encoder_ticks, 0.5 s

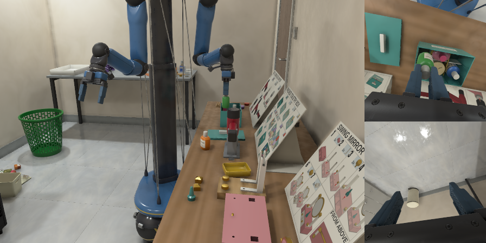R joints 52 -6 123 0 -92 -3, 325 -527 1011, 27 -34 -90, 76 65 -2, 94. L joints -3 -21 130 -1 -109 60, 296 205 957, 0 1 -100, -84 55 1, 19. Torso joints 801. Base. Camera 1675 -742 1336, -85 42 -31, 44 90 -1
2638,1983,3448,2050,1005,2015,94,2012,1809,3527,2042,806,2727,19,801,0,0,2048

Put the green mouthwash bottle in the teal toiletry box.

2638,1983,3448,2050,1006,2015,94,2004,1800,3486,2044,855,2736,0,801,0,0,2048
